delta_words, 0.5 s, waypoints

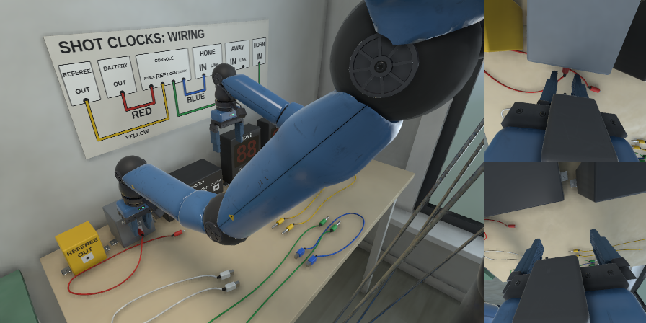R -59 404 847, 0 100 0, 71 0 71, 94. L -317 566 616, -15 98 15, 71 0 71, 31. Base. Camera 640, -1 49 87, 100 3 0

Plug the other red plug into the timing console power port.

R up 1 tipaway 0 L right 46 up 37 near 21 cw 24 B500500500
